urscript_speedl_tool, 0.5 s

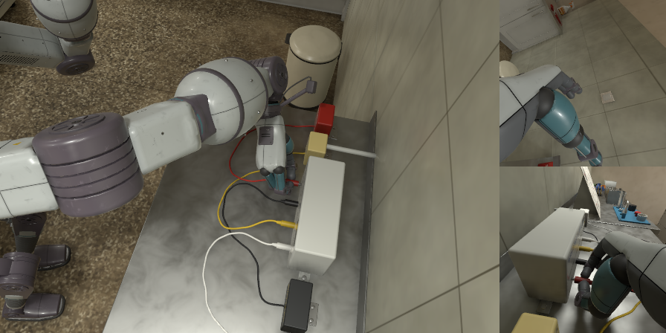R 126 790 433, 40 88 -25, -33 -11 -94, 0, tips 24 43 133, 27 68 135, 9 55 81. L -139 436 798, 93 -17 -32, -35 -19 -92, 119, tips 21 13 152, 30 -130 154, 6 -130 154. Camera 823, 4 85 52, 100 -4 0

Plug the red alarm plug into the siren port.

speedl(in_tool([0.008, 0.001, 0.004, 0.00, 0.00, 0.00]), a=5) # right
rq_move(254) # right
set_thumb([0.000, 0.002, -0.001]) # right
set_index([0.000, -0.003, -0.002]) # right
set_middle([0.000, 0.002, -0.004]) # right
speedl(in_tool([0.000, 0.000, 0.000, 0.00, 0.00, 0.00]), a=5) # left
rq_move(0) # left
set_thumb([0.000, 0.000, 0.000]) # left
set_index([0.000, 0.000, 0.000]) # left
set_middle([0.000, 0.000, 0.000]) # left
